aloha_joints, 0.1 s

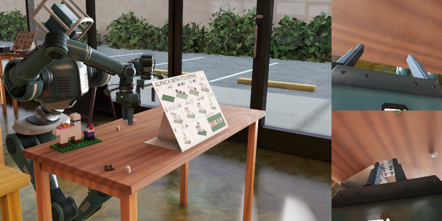R joints 122 5 -120 93 -58 65 0, 429 16 88, 2 0 -100, -95 32 -2, 30. L joints 147 97 -134 138 96 -104 44, 269 352 91, -1 0 -100, 0 -100 0, 110. Torso joints 220. Base. Camera 1400 -1108 503, -55 80 -24, 82 57 1
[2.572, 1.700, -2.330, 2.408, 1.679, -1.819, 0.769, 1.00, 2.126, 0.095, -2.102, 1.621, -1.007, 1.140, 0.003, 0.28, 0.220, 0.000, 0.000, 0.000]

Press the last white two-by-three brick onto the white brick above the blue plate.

[2.572, 1.699, -2.330, 2.408, 1.679, -1.819, 0.769, 1.00, 2.217, 0.222, -2.067, 1.778, -0.985, 1.176, -0.011, 0.00, 0.220, 0.000, 0.000, 0.000]
